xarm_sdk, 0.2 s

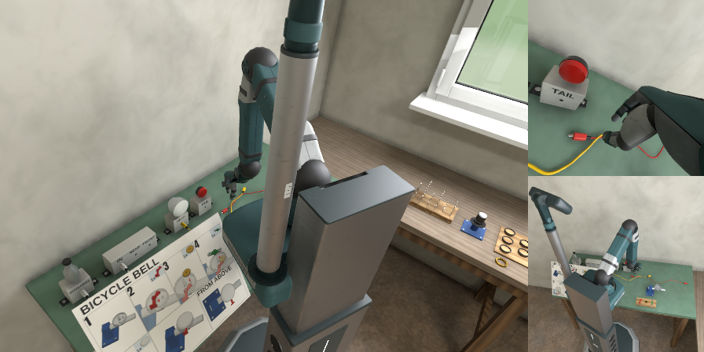R 482 5 69, 0 4 -100, 100 -9 0, 12, tips 15 28 124, 15 66 125, 7 44 74. Camera -432 452 953, 66 -43 -61, -49 -87 9
arm.set_servo_cartesian([481.6, 4.9, 68.7, -180.0, -2.5, 85.0])
arm.set_gripper_position(107)
arm.move_thumb(15.1, 27.6, 123.9)
arm.move_index(15.3, 66.0, 125.0)
arm.move_middle(6.5, 43.5, 74.0)

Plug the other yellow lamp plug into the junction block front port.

arm.set_servo_cartesian([491.8, -12.5, 68.3, -182.1, 4.1, 92.0])
arm.set_gripper_position(109)
arm.move_thumb(14.9, 27.8, 123.9)
arm.move_index(15.1, 65.9, 125.2)
arm.move_middle(6.5, 43.5, 73.7)
